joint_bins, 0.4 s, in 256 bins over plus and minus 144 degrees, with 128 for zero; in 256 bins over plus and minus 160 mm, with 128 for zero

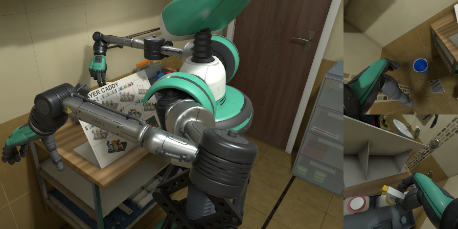R joints 90 21 -85 13 119 -104 -114, 583 -275 180, -2 0 -100, -34 94 0, 14, tips 14 30 124, 25 58 126, 7 60 125, -10 43 56, -22 42 51. L joints 75 132 -56 132 109 -59 6, 302 439 334, -1 0 -100, -100 0 1, 96, tips 15 12 123, 21 -106 124, 4 -106 125, -12 -107 122, -28 -104 102. Torso joints 294. Base. Camera -162 834 797, 27 -81 -52, -94 -34 4

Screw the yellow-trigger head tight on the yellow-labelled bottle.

120 144 142 158 120 142 155 0 128 128 128 128 128 128 128 128 128 128 128 128 128 128 128 128 128 128 128 128 128 128 255 128 128 128 128 128 128 128 128 128 128 128 128 128 128 128 130 128 128 128
